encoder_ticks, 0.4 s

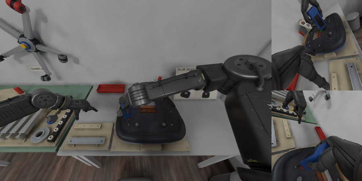R joints 106 22 -105 122 60 -62 77, 421 54 1050, 1 0 -100, 82 58 1, 36, tips 15 13 104, 18 62 105, 3 61 105, -11 60 102, -23 58 92. L joints 98 84 -105 122 102 -49 -26, 416 267 1011, 0 0 -100, -53 85 0, 61, tips 12 10 103, 13 -89 104, 5 -36 62, -8 -34 56, -18 -33 50. Torso joints 764. Base. Head 0 42. Camera 134 2 1442, 74 0 -67, 0 -100 0
3250,2295,858,3437,2734,1347,2922,36,15,13,104,18,62,105,3,61,105,-11,60,102,-23,58,92,3159,3003,850,3442,3204,1495,1756,61,12,10,103,13,-89,104,5,-36,62,-8,-34,56,-18,-33,50,764,0,0,2048,2047,2525

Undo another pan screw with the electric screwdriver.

3242,2294,851,3433,2728,1351,2920,22,15,37,99,17,50,102,3,55,103,-11,58,101,-23,58,92,3159,3000,850,3438,3207,1494,1754,60,12,11,103,13,-89,104,6,-36,63,-8,-34,56,-18,-33,50,764,0,0,2048,2047,2525
